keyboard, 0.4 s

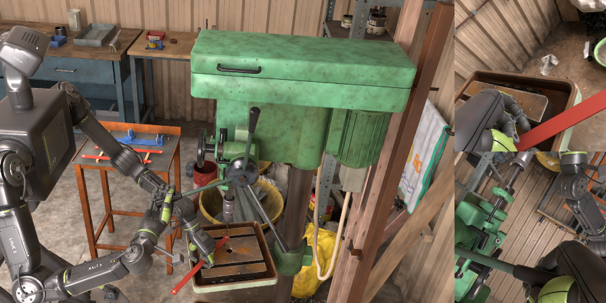R -129 758 969, 24 -76 60, 8 63 77, 0, tips 16 56 119, 17 61 126, 5 40 120, -12 45 119, -27 50 109. L -46 1168 1063, -6 99 -8, -86 -1 51, 12, tips 18 -28 106, 18 -66 108, 7 -43 70, -10 -40 62, -22 -39 56. Base. Camera 1864, 2 54 84, 100 -4 0

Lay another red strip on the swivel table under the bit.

R> d2 f11 s1 l3 index 0 1 1 middle 0 1 1
